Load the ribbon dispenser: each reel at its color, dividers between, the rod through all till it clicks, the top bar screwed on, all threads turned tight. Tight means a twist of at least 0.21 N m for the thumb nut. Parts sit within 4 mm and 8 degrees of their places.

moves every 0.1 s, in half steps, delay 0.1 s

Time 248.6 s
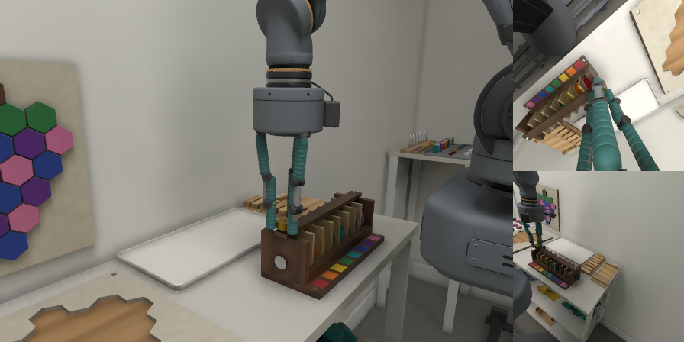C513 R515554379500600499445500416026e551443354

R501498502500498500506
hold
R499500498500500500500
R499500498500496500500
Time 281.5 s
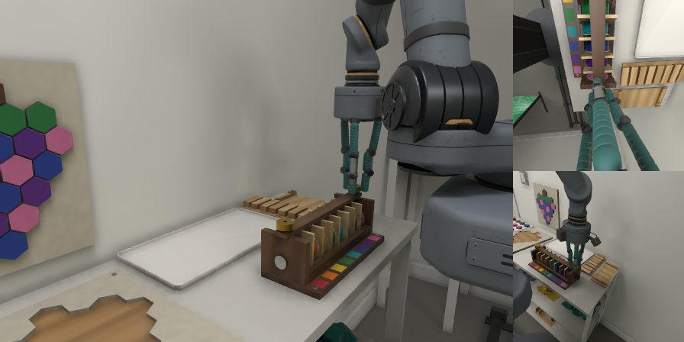C513 R554554429500600500400500495026e557441385

R500498500500500500506
hold
hold
R500500500500496500500
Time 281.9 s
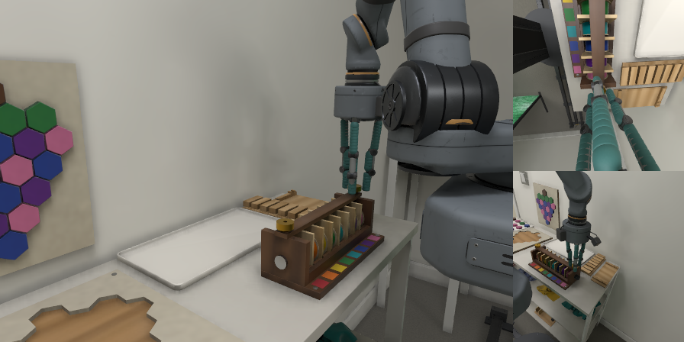C513 R554554429500600500400500496032e557441385

R500500500500476500500
R500500500500452500500
R500500500500422500500
R500500500500398500500
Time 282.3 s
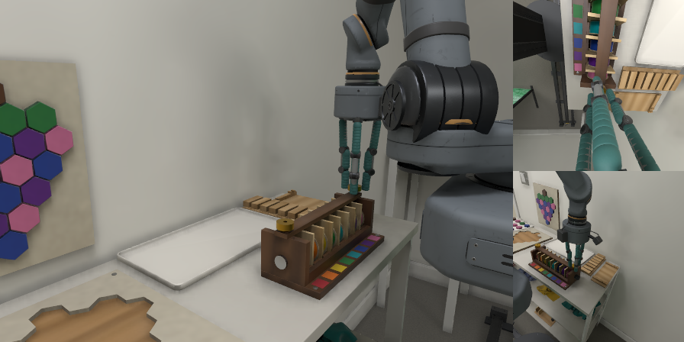C513 R554554429500600500403500477032e557441385

R500500500500386500500
R500500500500384500500
R500500500500384500500
R500500500500386500500
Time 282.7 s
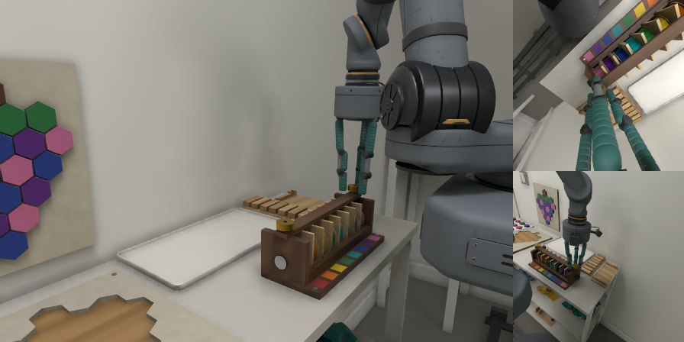C513 R554554429500600500451500413032e557441385

R501500497501386497500e500504494
R502500499501384497500
R499500498500384500500
R498500501500386500500
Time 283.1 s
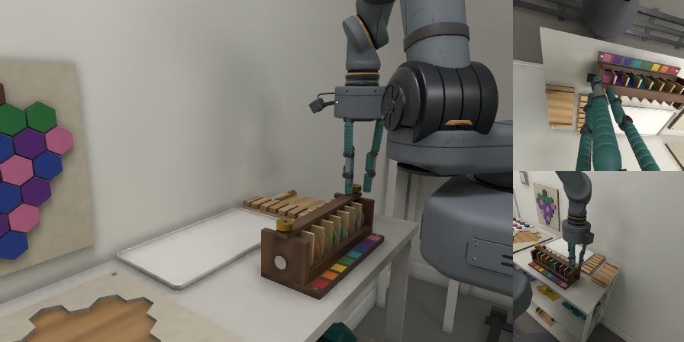C513 R555554429501600500536500407032e557441384

R501500502500386500500
R500500500500384500500
R500500500499384498500
R500500500499384498500
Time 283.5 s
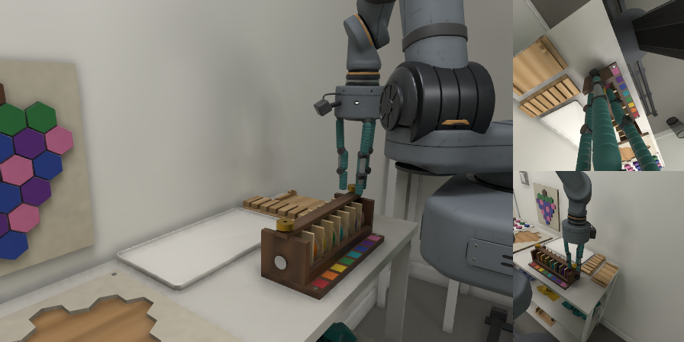C513 R554554429500600500595500468032e557441385

R500500500500384500500
R500500500500384500500
R500500500499384498500e501508497
R500500500499386498500
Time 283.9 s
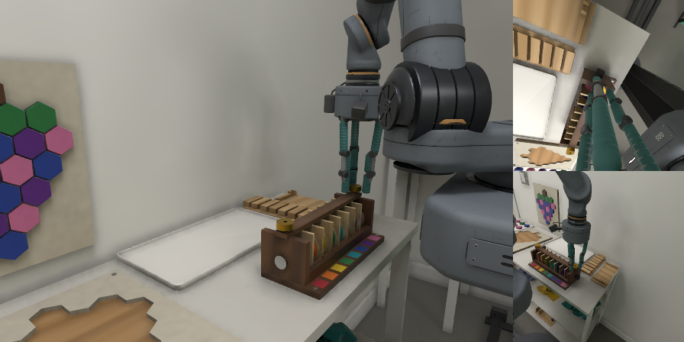C513 R554554429500600500585500553032e557441385

R501500497500386500500
R501500502500384500500
R501502502500384500500
R500500500499384498500
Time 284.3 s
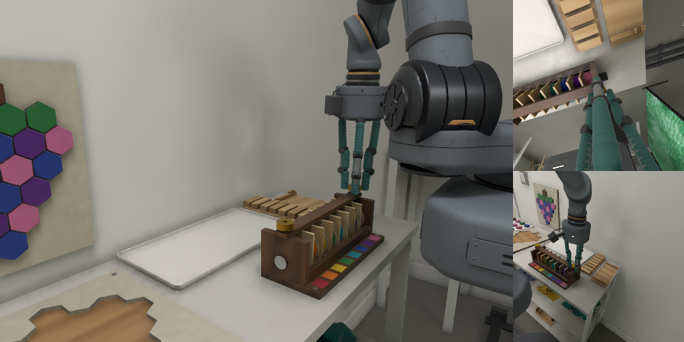C513 R554554429500600500513500599032e557442384

R499500498501386497500
R500500500502386499500
R500500500500384500500
R500500500500392500500
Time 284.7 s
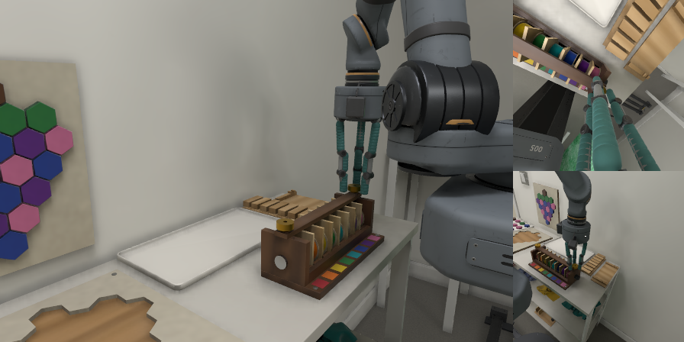C513 R554554429500600500432500573032e557441384

R500500500500434500500
hold
hold
hold
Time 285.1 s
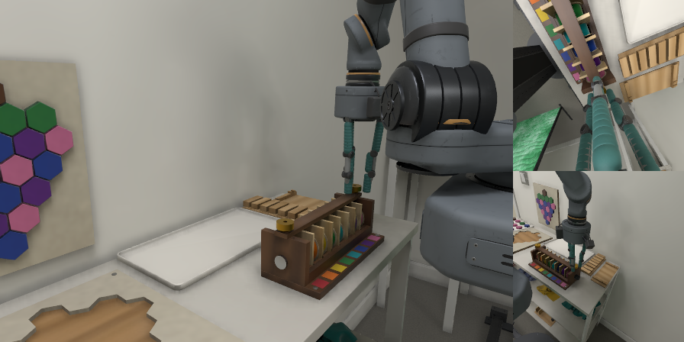C513 R554554429500600500405500530032e557441385

R500500500500524500491
R500500500500550500500
R500500500500580500500
R500500500500604500500
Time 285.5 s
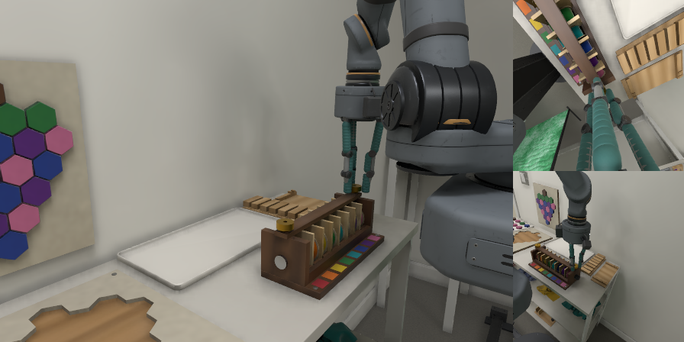C513 R554554429500600500412500547027e557441385

R500500500498614501500
R500500500499614503495
R500500500501614502500
R500500500500614500500
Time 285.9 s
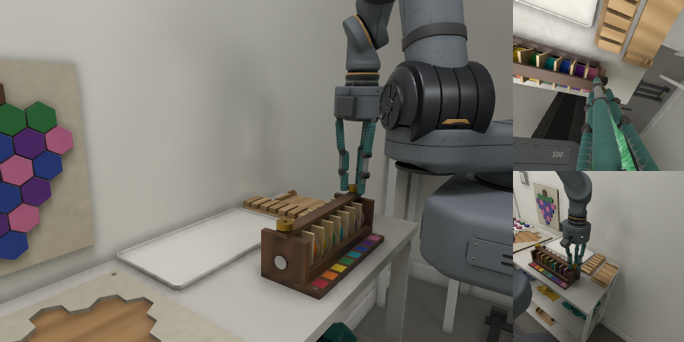C513 R554554429500600500475500597026e557441385

R500500500500616500500
R500500500501616502500
R500500500501616502500
R500500500501616502500
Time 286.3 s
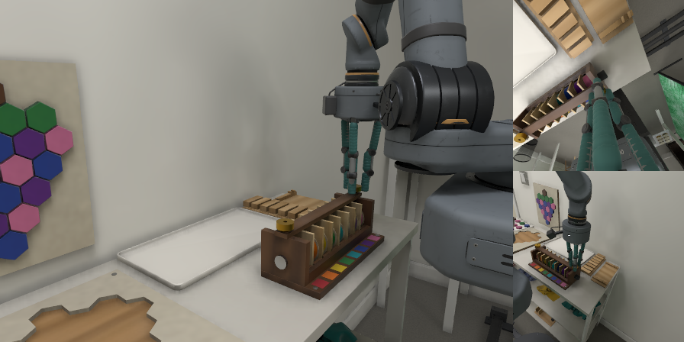C513 R554554429501600500549500587026e557441385

R500500500501614502500
R500500500501614502500
R500500500501616502500
R500498500501616502500e503506495
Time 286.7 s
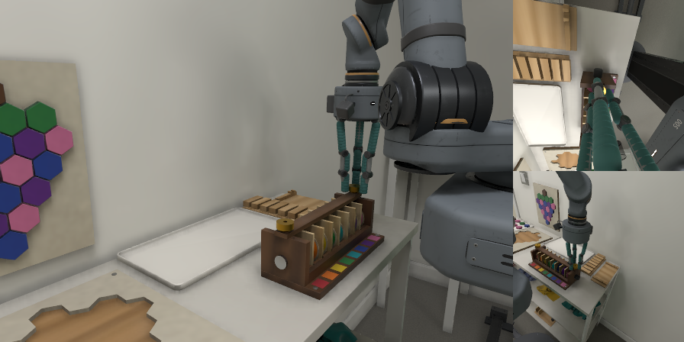C513 R554554429500600500600500507026e557441385

R500498500501616502500
R500498500501616502500
R500498500500616500500
R500498500500614500500
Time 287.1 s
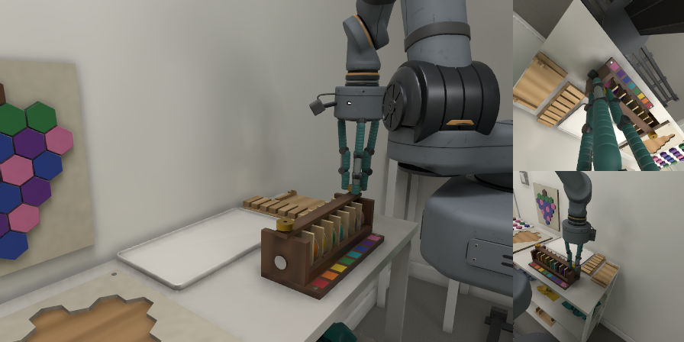C513 R554554429500600500568500427026e557442385

R500498500501616502500
R500498500501616502500
R500498500500616500500
R500498500500614500500
